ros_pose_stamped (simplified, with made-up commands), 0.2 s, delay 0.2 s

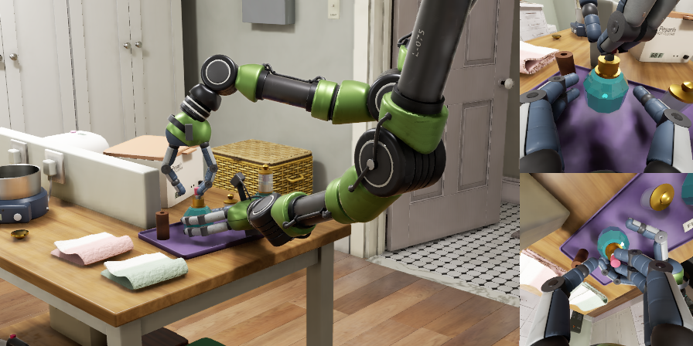R 647 -94 100, -5 8 -100, -88 -48 0, 22, tips 0 -20 146, 12 19 146, -12 19 146. L 625 -99 33, 96 -17 -24, -17 -99 0, 77, tips 0 48 145, 12 -46 147, -12 -47 146. Base. Camera -58 1262 532, 37 -89 -26, -93 -37 -1
right_pose: {position: {x: 0.6470, y: -0.0942, z: 0.0997}, orientation: {x: -0.858, y: 0.511, z: 0.040, w: 0.022}}
right_gripper: {position: 0.0219}
right_thumb: {thumb_x: 0.0000, thumb_y: -0.0201, thumb_z: 0.1455}
right_index: {index_x: 0.0115, index_y: 0.0189, index_z: 0.1460}
right_middle: {middle_x: -0.0115, middle_y: 0.0189, middle_z: 0.1464}
left_pose: {position: {x: 0.6246, y: -0.0987, z: 0.0332}, orientation: {x: 0.785, y: -0.068, z: 0.613, w: 0.054}}
left_gripper: {position: 0.0774}
left_thumb: {thumb_x: 0.0000, thumb_y: 0.0480, thumb_z: 0.1453}
left_index: {index_x: 0.0115, index_y: -0.0464, index_z: 0.1468}
left_middle: {middle_x: -0.0115, middle_y: -0.0466, middle_z: 0.1464}
base: {forward: 0.0000, left: 0.0000, turn_left: 0.000}

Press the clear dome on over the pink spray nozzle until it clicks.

right_pose: {position: {x: 0.6469, y: -0.0943, z: 0.0995}, orientation: {x: -0.858, y: 0.511, z: 0.040, w: 0.022}}
right_gripper: {position: 0.0226}
right_thumb: {thumb_x: 0.0000, thumb_y: -0.0204, thumb_z: 0.1456}
right_index: {index_x: 0.0115, index_y: 0.0206, index_z: 0.1470}
right_middle: {middle_x: -0.0115, middle_y: 0.0175, middle_z: 0.1456}
left_pose: {position: {x: 0.6270, y: -0.0997, z: 0.0324}, orientation: {x: 0.787, y: -0.069, z: 0.611, w: 0.054}}
left_gripper: {position: 0.0679}
left_thumb: {thumb_x: 0.0000, thumb_y: 0.0430, thumb_z: 0.1453}
left_index: {index_x: 0.0115, index_y: -0.0414, index_z: 0.1468}
left_middle: {middle_x: -0.0115, middle_y: -0.0416, middle_z: 0.1464}
base: {forward: 0.0000, left: -0.0001, turn_left: 0.000}
